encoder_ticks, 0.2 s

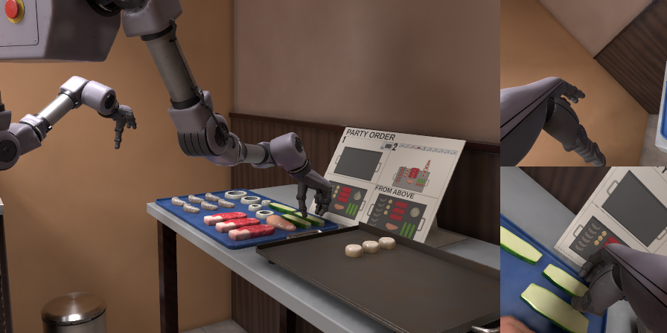R joints 24 5 56 -17 -48 37, 604 -370 887, 0 0 -100, 86 -50 0, 36, tips 15 21 124, 23 73 125, 5 72 125, -11 40 66, -27 38 60. L joints -3 2 125 157 62 -166, 513 236 1088, 39 28 -88, -86 -23 -45, 96, tips 15 12 123, 26 -105 124, 5 -106 125, -16 -106 122, -40 -102 103. Torso joints 622. Base. Camera -703 -823 1261, 88 44 -17, 45 -89 0
2320,2106,2682,1853,1501,2474,36,15,21,124,23,73,125,5,72,125,-11,40,66,-27,38,60,2013,2069,3470,3832,2753,160,96,15,12,123,26,-105,124,5,-106,125,-16,-106,122,-40,-102,103,622,0,0,2048

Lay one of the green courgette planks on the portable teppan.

2334,2091,2642,1824,1523,2498,28,15,26,124,23,68,125,5,67,125,-11,40,66,-27,38,60,2012,2067,3471,3832,2752,159,96,15,12,123,26,-105,124,5,-106,125,-16,-106,122,-40,-102,103,622,0,0,2048
